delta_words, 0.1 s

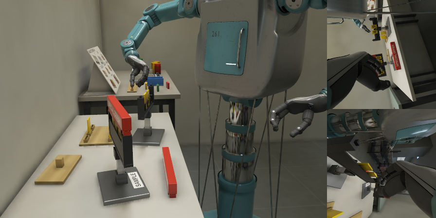R -120 217 1219, -26 73 -64, 85 -15 -51, 18, tips 15 30 125, 21 63 125, 4 64 125. L 338 272 775, -63 58 -52, 71 17 -68, 33, tips 15 -23 124, 21 -71 125, 4 -71 125. Base. Camera 1216, 0 26 97, 100 1 0

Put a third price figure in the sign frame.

R left 37 down 7 near 13 cw 20 tipright 4 open 1t500499500i500500500m500500500 L right 0 open 1t500500500i500500500m500500500 B500500500
